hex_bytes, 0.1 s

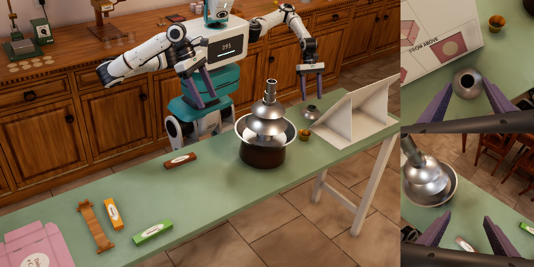R 27 695 1161, 41 88 -24, -51 0 -86, 76. L 555 934 1584, 10 88 -46, -98 0 -21, 70. Base. Camera 1017, 0 59 81, 100 0 0

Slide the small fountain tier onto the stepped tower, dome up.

8008008008008008006738027FF834800800800744800800800
